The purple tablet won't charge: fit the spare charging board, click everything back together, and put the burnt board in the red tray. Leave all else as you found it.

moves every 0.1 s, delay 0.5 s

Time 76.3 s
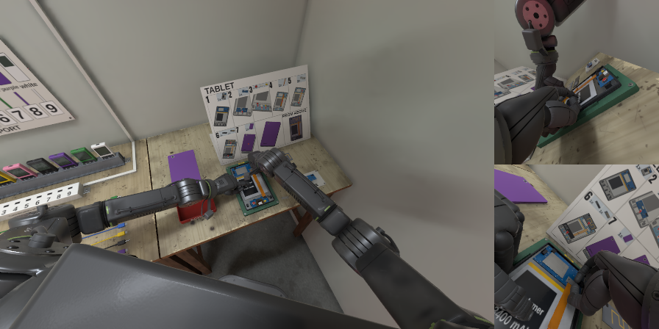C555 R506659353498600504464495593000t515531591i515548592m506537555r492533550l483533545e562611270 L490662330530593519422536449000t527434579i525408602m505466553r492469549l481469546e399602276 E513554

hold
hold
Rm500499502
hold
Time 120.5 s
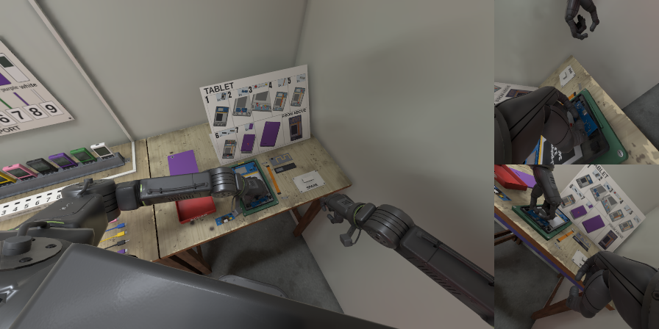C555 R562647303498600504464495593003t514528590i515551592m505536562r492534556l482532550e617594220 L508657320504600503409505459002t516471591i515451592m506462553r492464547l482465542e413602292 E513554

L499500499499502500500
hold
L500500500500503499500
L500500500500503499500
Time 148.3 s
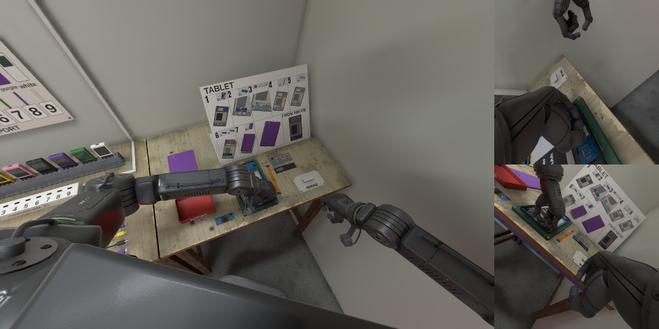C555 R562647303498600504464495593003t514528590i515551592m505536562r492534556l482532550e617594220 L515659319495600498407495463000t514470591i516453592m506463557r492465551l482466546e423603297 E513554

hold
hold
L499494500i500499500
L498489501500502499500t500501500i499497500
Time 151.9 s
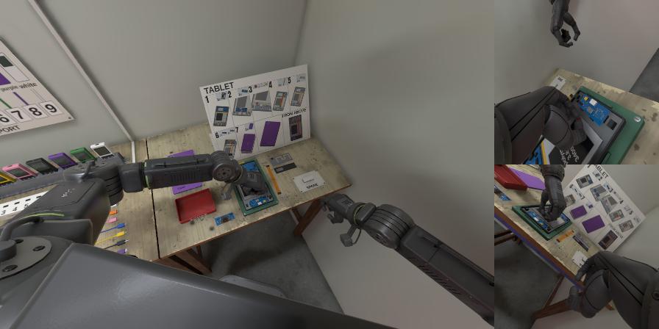C555 R562647303498600504464495593003t514528590i515551592m505536562r492534556l482532550e617594220 L508658326505600500400505492000t514470591i515452593m505463562r492467555l482467550e416596299 E513554

hold
L500498499r500499499l500499499
L500494499
L500493499
hold
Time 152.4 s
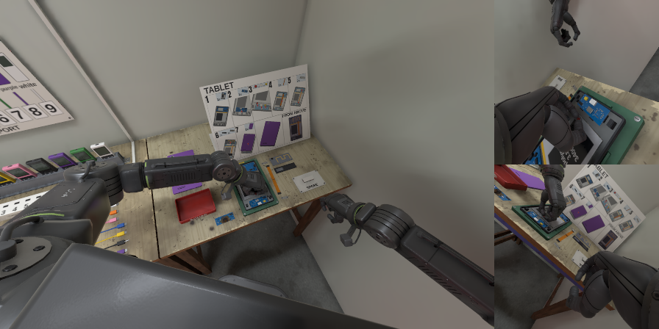C555 R562647303498600504464495593003t514528590i515551592m505536562r492534556l482532550e617594220 L508659326505600500400505492000t514470590i515452592m505463559r492466553l482467548e416596299 E513554

hold
hold
hold
hold
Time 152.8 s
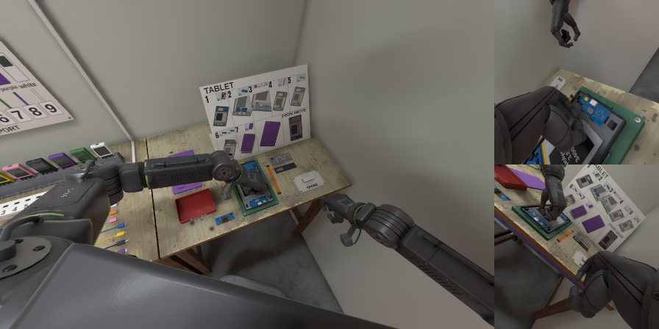C555 R562647303498600504464495593003t514528590i515551592m505536562r492534556l482532550e617594220 L508658325505600500400505492000t514470591i515452592m505463558r492466552l482466546e416595299 E513554

L499499499
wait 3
L498498494
L497497489
L495497483
L493498480500499500500
L493501480
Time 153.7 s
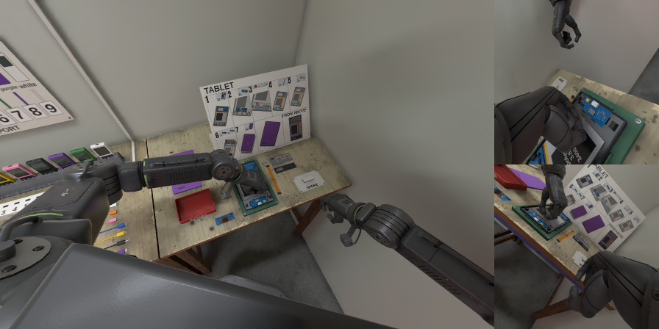C555 R562647303498600504464495593003t514528590i515551592m505536562r492534556l482532550e617594220 L508657325505600500400505492000t514470591i515452592m505463558r492466551l482466546e415595300 E513554

L495503482
L497504488
Li500502499
L499501497
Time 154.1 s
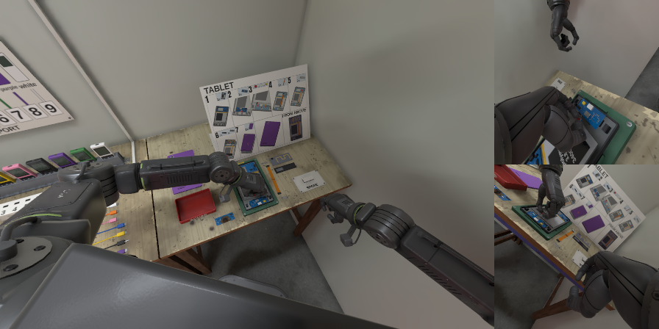C555 R562647303498600504464495593003t514528590i515551592m505536562r492534556l482532550e617594220 L507656322505600501400505492000t514470591i515452592m505463558r492466551l482466546e414595298 E513554

hold
hold
hold
hold
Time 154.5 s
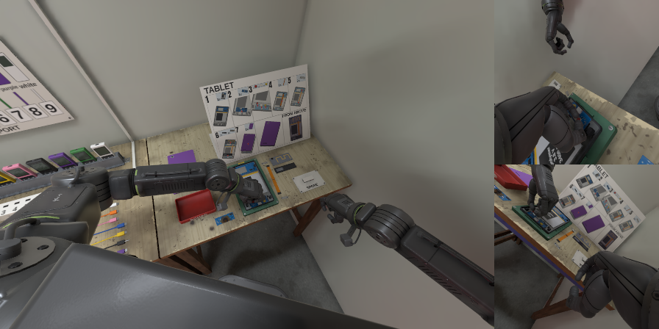C555 R562647303498600504464495593003t514528590i515551592m505536562r492534556l482532550e617594220 L505657317505600501401505491000t514470591i515452592m505463558r492466551l482466546e411596296 E513554

hold
hold
L500502499e502498503
L500505500
L500505500
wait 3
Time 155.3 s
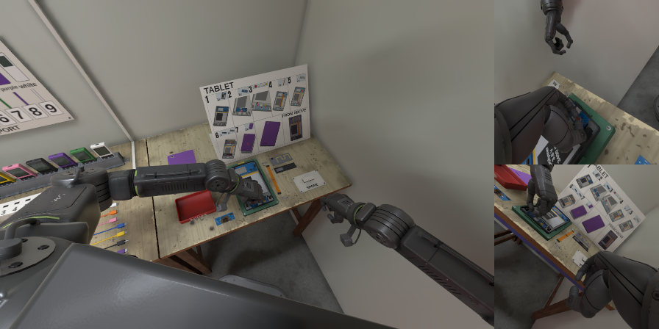C555 R562647303498600504464495593003t514528590i515551592m505536562r492534556l482532550e617594220 L505657317505600500400505491000t514470591i515452592m505463558r492466551l482466546e411596296 E513554

Li500502500
Lt500499499i500501500
Lt500501500i500500499
Li500499499
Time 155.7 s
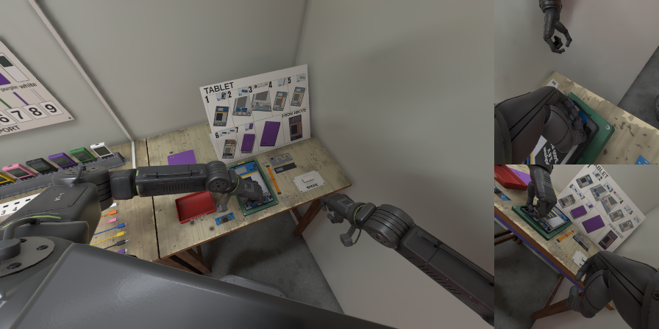C555 R562647303498600504464495593003t514528590i515551592m505536562r492534556l482532550e617594220 L505659317505600500400505491000t514470590i515452592m505463558r492466551l482466546e411596296 E513554

Lt500501500i500499500
hold
hold
Lt500501501
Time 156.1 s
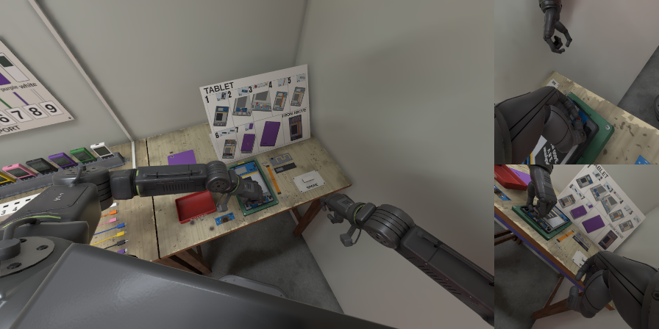C555 R562647303498600504464495593003t514528590i515551592m505536562r492534556l482532550e617594220 L505659317505600500400505491000t514470590i515452592m505463558r492466551l482466546e411596296 E513554

L499498499t500502501
L499495499i500499500
L498491500500498500500
L495489504500494500500t501500500m500500501r500500501l500500501
